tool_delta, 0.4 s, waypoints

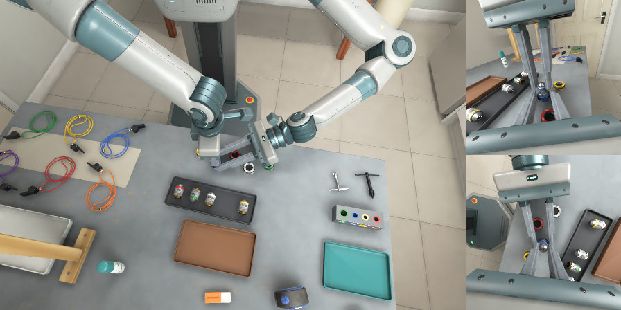R -59 656 314, 0 100 0, -1 0 -100, 23. L -52 687 316, -91 32 -25, -27 0 96, 34. Camera 703, -1 90 44, 100 1 0

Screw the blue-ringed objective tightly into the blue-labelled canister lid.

R500501500500500510497 L500500500500500500496
